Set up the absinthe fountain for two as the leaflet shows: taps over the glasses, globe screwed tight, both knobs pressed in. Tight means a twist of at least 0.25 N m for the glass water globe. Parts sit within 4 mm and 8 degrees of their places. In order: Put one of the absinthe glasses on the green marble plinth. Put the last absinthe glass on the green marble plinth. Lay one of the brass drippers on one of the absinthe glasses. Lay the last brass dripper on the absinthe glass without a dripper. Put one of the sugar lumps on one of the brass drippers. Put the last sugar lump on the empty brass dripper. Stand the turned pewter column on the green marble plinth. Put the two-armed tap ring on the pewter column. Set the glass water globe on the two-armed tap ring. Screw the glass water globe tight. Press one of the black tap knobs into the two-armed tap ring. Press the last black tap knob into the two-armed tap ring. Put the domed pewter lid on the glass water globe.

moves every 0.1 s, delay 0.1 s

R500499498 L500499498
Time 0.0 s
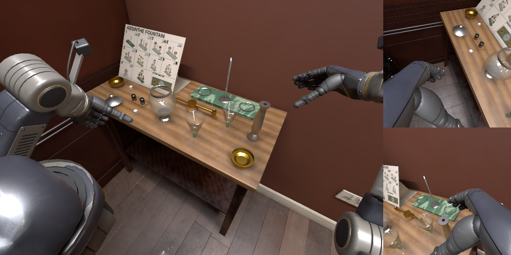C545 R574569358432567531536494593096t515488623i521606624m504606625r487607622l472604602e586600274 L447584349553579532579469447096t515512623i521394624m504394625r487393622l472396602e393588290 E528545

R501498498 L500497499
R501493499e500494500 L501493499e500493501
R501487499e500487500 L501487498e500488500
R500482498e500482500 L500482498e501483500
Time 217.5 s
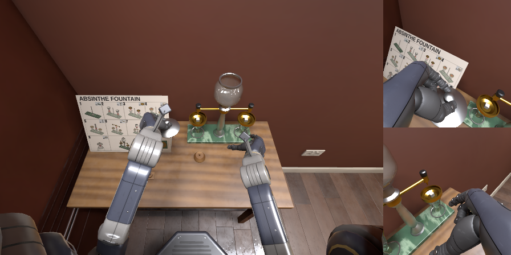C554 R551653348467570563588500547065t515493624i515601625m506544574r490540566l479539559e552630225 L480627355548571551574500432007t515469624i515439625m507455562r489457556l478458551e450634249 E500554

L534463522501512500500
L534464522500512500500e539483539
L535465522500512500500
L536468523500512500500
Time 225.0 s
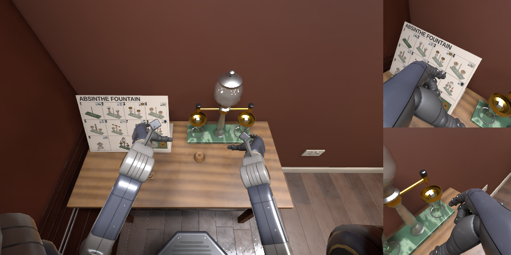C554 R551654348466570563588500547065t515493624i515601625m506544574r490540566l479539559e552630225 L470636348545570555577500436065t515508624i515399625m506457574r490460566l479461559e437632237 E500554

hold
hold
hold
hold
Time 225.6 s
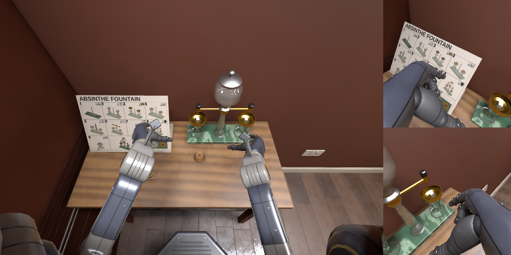C554 R551654348466570563588500547065t515493624i515601625m506544574r490540566l479539559e552630225 L470636348545571555577500436065t515508624i515399625m506457574r490460566l479461559e438632237 E500554

done
